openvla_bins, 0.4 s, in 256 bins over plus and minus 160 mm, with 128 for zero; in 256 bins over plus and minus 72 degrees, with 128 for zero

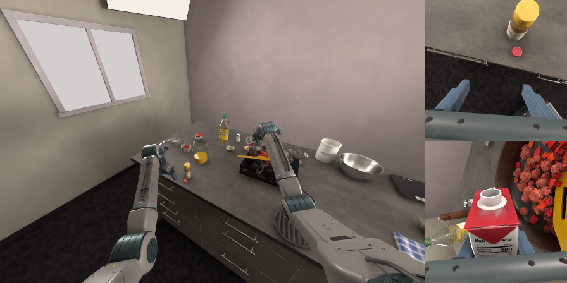R 274 -5 896, 4 26 97, 17 95 -26, 45. L -246 191 787, 12 68 72, 92 21 -34, 87. Camera 670, 0 -86 -51

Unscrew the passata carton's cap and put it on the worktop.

128 128 128 128 128 128 91 117 124 118 128 128 128 254
